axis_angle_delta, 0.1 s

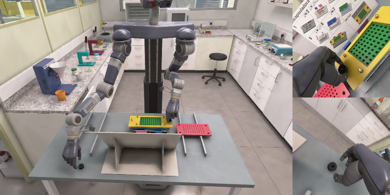R 642 -412 44, -1 0 -100, 100 0 -1, 27, tips 15 18 124, 15 76 125, 6 43 74, -10 40 66, -21 39 60. L 341 105 107, 1 0 -100, -94 35 0, 13, tips 16 -27 124, 16 -65 125, 7 -45 63, -10 -43 56, -22 -42 51. Base. Camera 1283 -4 854, -85 -4 -52, -3 100 -2

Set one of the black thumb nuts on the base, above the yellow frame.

right position: 0.0 0.3 -0.4; gripper: 2.7; thumb: 0.0 0.0 0.0; index: -0.1 0.0 0.0; middle: 0.0 0.0 0.0; ring: 0.0 0.0 -0.1; little: 0.0 0.0 0.0
left position: 0.0 0.0 0.0; gripper: 0.0; thumb: 0.1 -0.8 -0.2; index: 0.1 0.7 -0.2; middle: 0.0 0.0 0.0; ring: 0.0 0.1 0.0; little: 0.0 0.0 0.0
base: 0.0 0.0 0.0
